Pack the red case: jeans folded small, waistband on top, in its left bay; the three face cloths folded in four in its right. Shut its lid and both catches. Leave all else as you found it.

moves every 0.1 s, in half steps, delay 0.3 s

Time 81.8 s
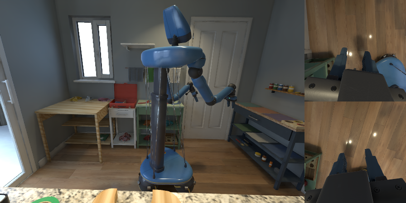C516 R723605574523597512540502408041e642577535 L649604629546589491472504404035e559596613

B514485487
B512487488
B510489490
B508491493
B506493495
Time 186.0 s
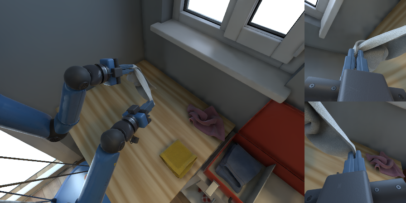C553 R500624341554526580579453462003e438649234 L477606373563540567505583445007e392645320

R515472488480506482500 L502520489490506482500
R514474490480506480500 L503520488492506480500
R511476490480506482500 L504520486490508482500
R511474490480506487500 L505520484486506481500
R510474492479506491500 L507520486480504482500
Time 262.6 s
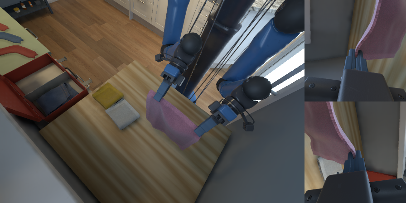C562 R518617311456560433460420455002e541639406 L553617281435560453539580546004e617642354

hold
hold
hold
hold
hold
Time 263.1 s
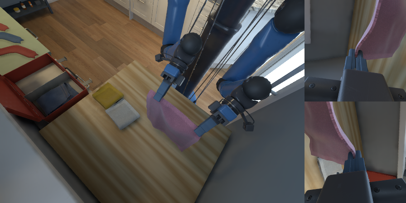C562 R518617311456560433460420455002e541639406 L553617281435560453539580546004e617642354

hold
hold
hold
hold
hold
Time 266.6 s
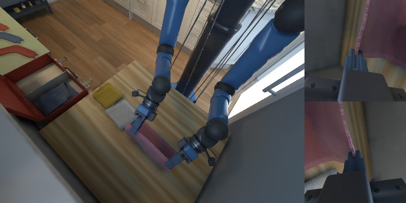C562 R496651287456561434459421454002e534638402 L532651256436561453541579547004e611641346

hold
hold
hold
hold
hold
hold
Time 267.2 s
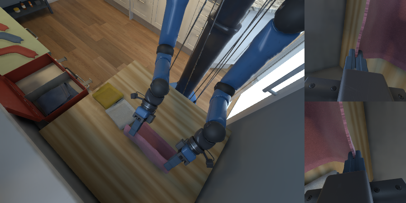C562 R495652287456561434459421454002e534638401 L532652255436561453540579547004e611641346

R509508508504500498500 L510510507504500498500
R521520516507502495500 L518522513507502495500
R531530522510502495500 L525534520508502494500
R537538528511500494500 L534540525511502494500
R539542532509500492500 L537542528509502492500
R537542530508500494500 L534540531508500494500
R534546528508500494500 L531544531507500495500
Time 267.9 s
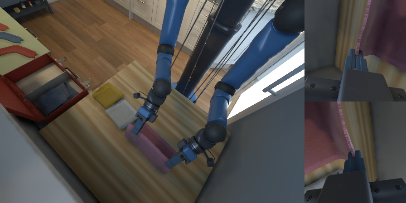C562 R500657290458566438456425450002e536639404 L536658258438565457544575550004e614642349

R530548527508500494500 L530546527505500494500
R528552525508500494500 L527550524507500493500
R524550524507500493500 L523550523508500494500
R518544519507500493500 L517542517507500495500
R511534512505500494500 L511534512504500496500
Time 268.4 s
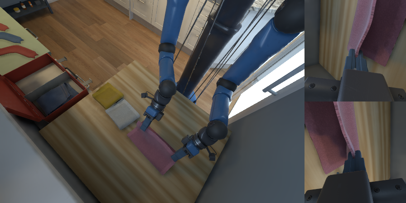C562 R510669298461572443452431445002e538640411 L545670266441572462548568555004e619643357

R505518507 L504518504503500497500
hold
R500500500 L500498500
hold
hold
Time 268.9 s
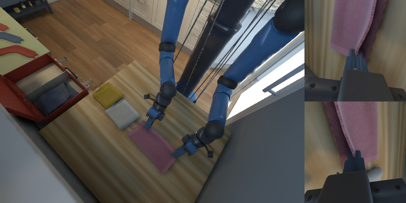C562 R513678302465576446449436443002e538641413 L549679269444575465550564558004e620643359

hold
R500498500500500500513 L500498500500500500512
R500496500 L500496500
L500496500
R501496501 L501496501
R505494507 L506494505
R509494514 L513494509
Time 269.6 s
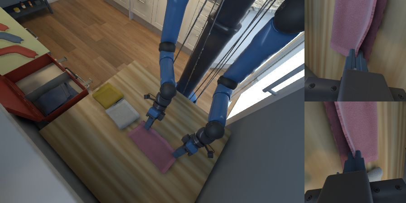C562 R513678302464576446449435443007e538641413 L549679269444575465550564558009e620643359

R514490520 L521490513
R516486525 L525486517
R516478527 L527478518
R517474526 L525474517
R511480515 L516482509
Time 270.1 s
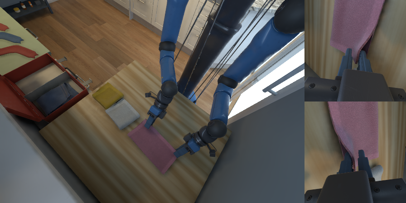C562 R515676305465576446449436443015e539642417 L552677271444575465550564558016e622643362

hold
hold
hold
R499488504500504497503 L500492500504492498500
R501476511500510494505 L499484501508486500504
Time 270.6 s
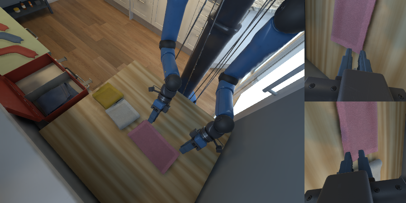C562 R518672309465576446449436443015e539642420 L556673274444575465550564558016e623643365

R498464517497516492500 L500478503514478499500
R493458523497520489508 L501474501518472498507
R487458526497522489500 L500472500520470496500
R484462526497522489503 L500476500520470496503
R479468527496522486500 L501480501521472497500
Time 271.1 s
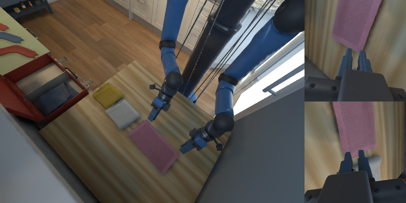C562 R518666312464577448441438449022e539642420 L556669274449579465543558569018e622643363

R473472530495520485503 L501484501520472499500
R467474534495518485500 L500488500518470498500
R461474538495518485503 L500494500520470496505
R454476542496518483500 L497496497521472497500
R449478545496518483503 L493500493521472497500
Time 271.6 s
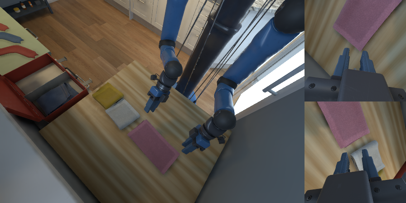C562 R513658319464579451426444463029e539642421 L557664274460586467524544586026e619643357

R446480548496518483500 L489500488521472497500
R446482548496518483503 L488498484521472497505
R446486548495518485500 L486498482520472499500
R449490545495518485500 L483500480520472499500
R451496542496518483500 L483500480521472497500
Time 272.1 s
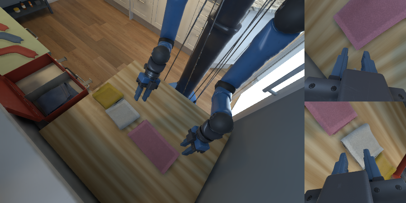C562 R499651332469583454412457481038e537643426 L555663272472593476497524597036e611641346

R454500539499518483504 L483500480521470497504
R457502536499518483500 L483500483520470499500
R457502534499518483500 L485502484518472498500
R455504532502518483500 L485506487518472495500
R455506532502518483504 L482510487518470495503
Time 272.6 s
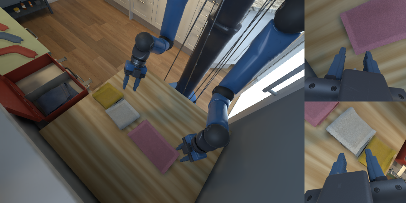C562 R485649345475586455404471498042e536643427 L550663267479597488470505595040e603637334

R455506529501518484500 L481518488517470493500
R456508528499518483500 L481524491517470493500
R456512525500518482500 L480528493517470493500
R457514524502518483503 L481530494517470493500
R466512518501516487500 L483526495514476494500
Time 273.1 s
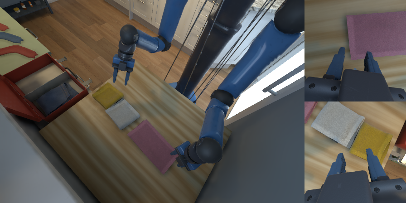C562 R473651353482589459402487514046e531642424 L545667264486599500444492583043e597632326

R475510513500512492500 L487520496510482498503
R488506508500506494500 L494510497506490500500
hold
L500498500
hold
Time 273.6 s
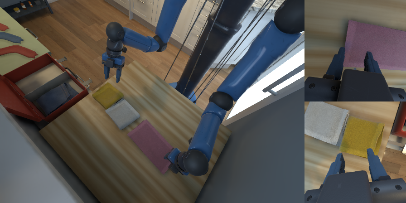C562 R464654358489591460404500528049e526641422 L541674262489599510427486566044e593628321

hold
hold
L504512498500502500500
L508526497500504500500
L507532498500504500500
L504530498500504500500
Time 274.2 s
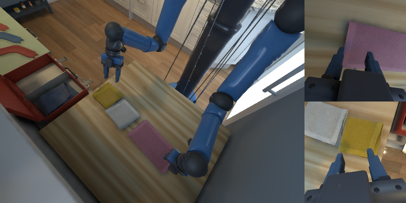C562 R464654358489591460404500528049e526641422 L541674262489599510427486566046e593628320

L501528501
L499526501
L499516501
L500504500
hold
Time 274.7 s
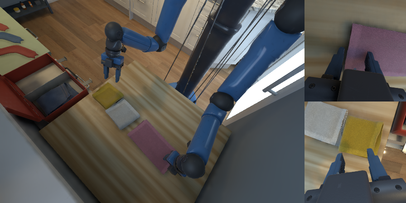C562 R464654358489591461404500528049e526641422 L542682262490599511429485568046e593629321

L500504500500500500500
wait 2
L497502503503500503491
L495502506504500504483
L493504507506500505500
L491504510506500505474
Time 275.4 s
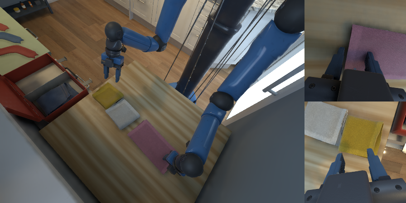C562 R464654358489591460404500528049e526641422 L542683262489599510429485568047e594629321

L491502510506502505500
L492502506506500505490
L492502506506500505490
L495500506503500505494
L496502504503500503494
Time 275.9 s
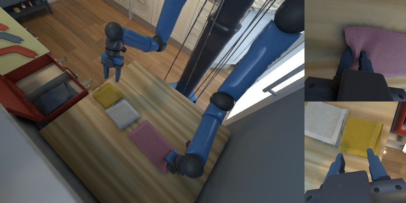C562 R464654359489591460404500528049e526641422 L540683264485598515430479568013e594629321

hold
hold
L499504501500500500500
hold
hold
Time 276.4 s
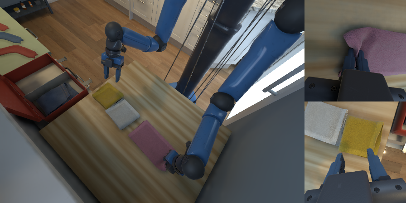C562 R464654358489591460404500528049e526641422 L539683265483597517430476567009e594629320

L499488501494500497500
L497470503488500495500
L492452509485498492500
L485442514481498491500
L480442520477498490500
L476448524475498489500
L468458530474500487500
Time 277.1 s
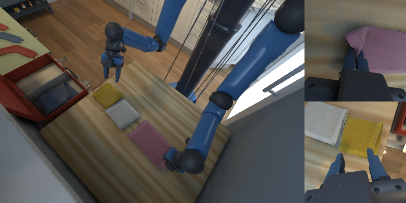C562 R464654358489591461404500528049e526641422 L538675266486599508429484569008e593630325

L466468532475500489500
L479482521484500494500
L493494507
hold
hold
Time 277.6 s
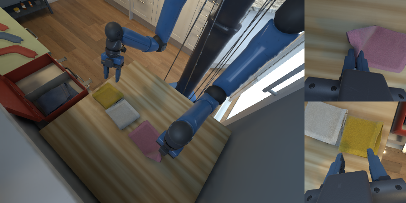C562 R464654358489591461404500528049e526641422 L530664273496599485428507569008e589632332

R500500500
hold
L496498504497498497500
L480492520490498491500
L462490536482498484500
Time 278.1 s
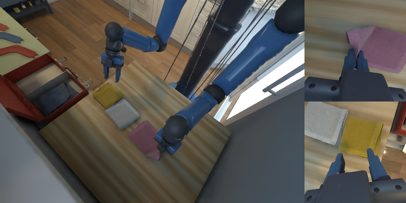C562 R464654358489591461404500528049e526641422 L530664273496599485428508569008e589632332

L456494544479498481500
L456500544479498479500
L457510542482498478500
L460518539485498478500
L462528536489498477500
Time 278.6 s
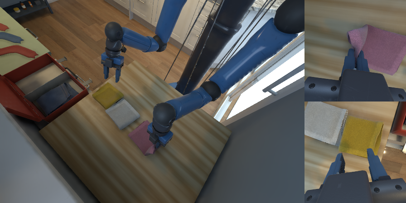C562 R464654358489591461404500528049e526641422 L522662281508596472429525566008e581630338

L465536533493496475500
L469542531494494473500
L472544529496496475500
L479538521499496477500
L487530515500496482500
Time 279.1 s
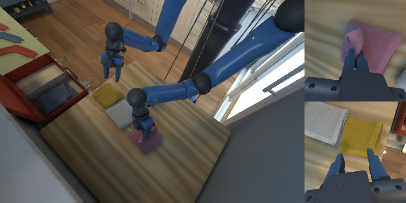C562 R464654358489591461404500528049e526641422 L512670291530587462436548559008e567622342

L495516506501498490500
L500504503
hold
hold
hold
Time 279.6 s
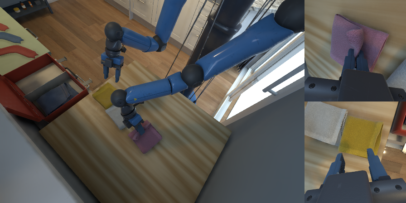C562 R464654358489591461404500528049e526641422 L507677295545581461442559557008e556612341

L500500500501500501508
L499498501504500504500
L499496501507500507520
L496498504512500513500
L493500507515500519526
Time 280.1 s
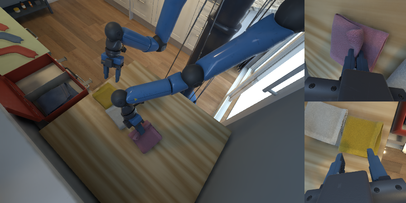C562 R464654358489591460404500528049e526641422 L507677296543582462442557558008e557613341

L492500509518500522500
L491500510521500524510
L487500512521500524500
L487498512521500524505
L488498511520500523500
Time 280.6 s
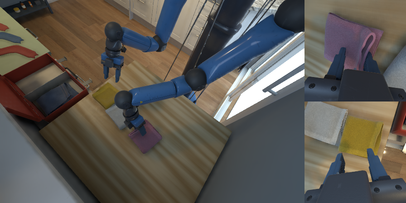C562 R464654358489591460404500528049e526641422 L505677297530592475434539564047e564619339

L492498509517500520500
L495498506511500512500
hold
hold
R510500485501504496500 L504482498496502504500
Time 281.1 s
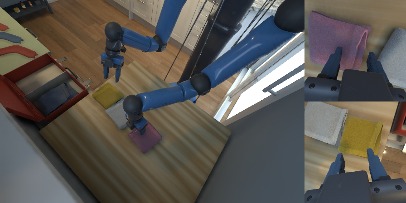C562 R464654358489591460404500528049e526641422 L502677300510599492429513569055e570623338

R522500469502510491503 L511462497492506509500
R536500454505514488500 L521446492491508513500
R543500442506518484504 L526438489491508516500
R545502438506518481500 L528440487490510518500
R543504439505518483503 L530450487488512516500
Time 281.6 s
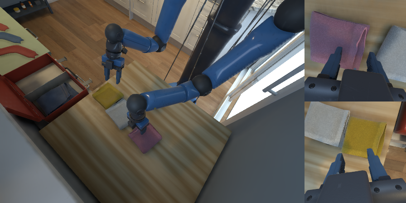C562 R467654354491592462406504533049e525641419 L504671300504599489430511571055e574627339

R542504438505518486500 L533460487487516515500
R543504439505514486500 L536466487485522511500
R542508441506510487500 L540468485485524508500
R539512441508510488500 L544470483486524509500
R539516441507508490500 L546474482486524509500
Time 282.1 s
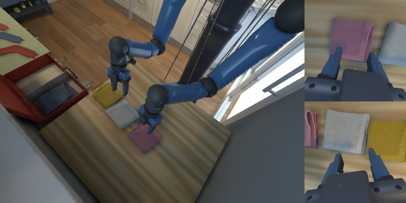C562 R478655338498595468413515548055e523639411 L511658297488597480437508577055e584632342

R541520440507508490500 L547476483485524508500
R539524441507508490500 L550476483485526508500
R539526441507508490503 L553478483486526509500
R539528441507508490500 L557482481486524509500
R536532441507508490500 L558484480486524509500
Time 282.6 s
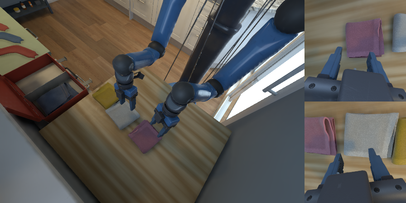C562 R490660320507597475421521557055e521635398 L525649292472591471457516589055e599639346

R536536441507508490500 L561488480486524509500
R537536444505508491500 L563490481485524508500
R530530454505506494500 L554492484488520508500
R519522466504504496500 L540496488492514506500
R510512482501502496500 L522498493496508502500
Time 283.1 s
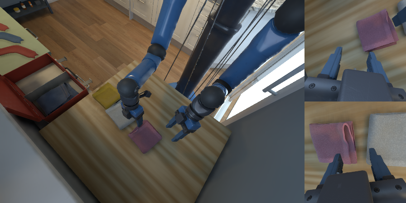C562 R500669304515597481428524565058e521629386 L541645286457584468477525594055e613642352

hold
hold
hold
hold
L500500500
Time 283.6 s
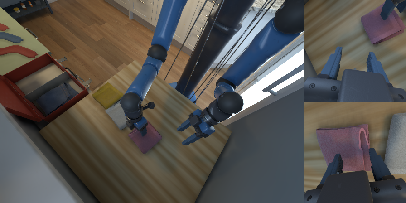C562 R504673298518597483430525567058e521626382 L548644284451581468486529595055e616642355

R500508500
R500524503500498500500
R502536504
R503540503
R503530500
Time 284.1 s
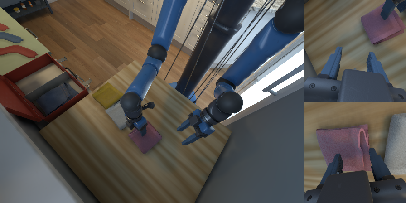C562 R504675298518597483430525567058e521626382 L548644284451581468485529595055e616642355

R500514500
R500502500500498500497
R500502500500498500496
R500502500500500500509
hold
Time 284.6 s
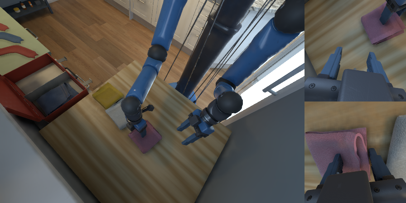C562 R504682298518597483430525567058e521627383 L548644284451581468485529595055e616642355

hold
hold
hold
R499502501
hold
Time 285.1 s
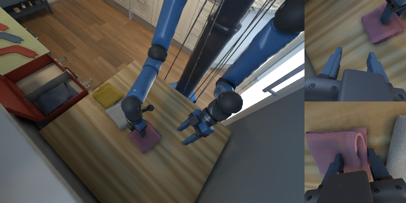C562 R504682298518597483429525566057e521627383 L548644284451581468485529595055e616642355

hold
R501502499499500499490
R504502496496500496490
R505502494494500492490
R509502492492500491500
R511504491488500489500
R508502491488500487490
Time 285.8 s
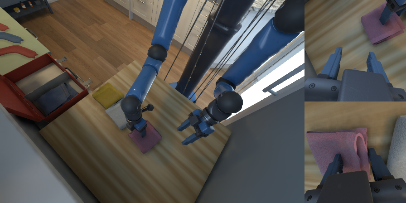C562 R504681298520596481430528566057e521627383 L548644284451581468486529595055e616642355

R511504491485500484490
R512506489483500483490
R512508489485498484500
R515510486486500485500
R511506488492500491490
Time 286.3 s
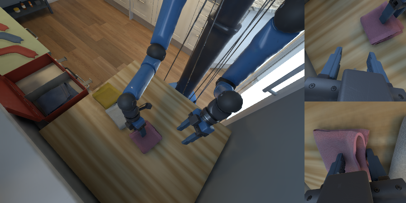C562 R505681297531591471434542562047e520629386 L548644284451581468486529595055e616642355

R511506488496498496490
R509504490497498497490
R508502491
R503498497499500499490
R501498499499500499490
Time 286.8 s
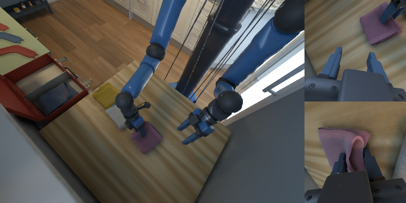C562 R508681295536587466437550559028e519629387 L548644284451581468485529595055e616642355

R500498500500500500490
R500498500500500500490
R500500500500500500490
R500500500
hold
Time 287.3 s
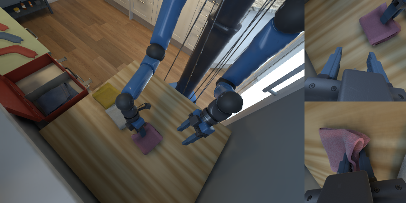C562 R508681294537586466437550559020e519629387 L548644284451581468485529595055e616642354

R500500500500500500493
R500500500500500500493
R500500500500500500494
R500502500500500500494
R500502500500500500495
